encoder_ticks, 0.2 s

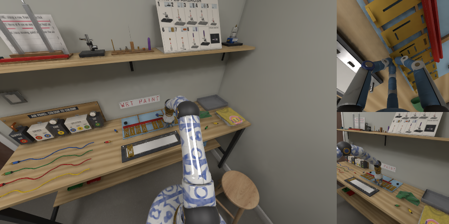R joints 17 51 9 74 -7 45 51, 666 -115 884, 19 0 -98, 52 -85 10, 4, tips 0 -9 145, 11 7 147, -8 3 145. Torso joints 540. Base. Camera 21 121 1577, 73 -27 -62, -35 -94 0
2243,2628,2154,2893,1968,2555,2623,4,0,-9,145,11,7,147,-8,3,145,540,0,0,2048

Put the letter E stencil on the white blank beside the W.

2245,2593,2156,2918,1973,2558,2624,0,0,-4,143,0,-2,139,-1,3,142,540,0,0,2048
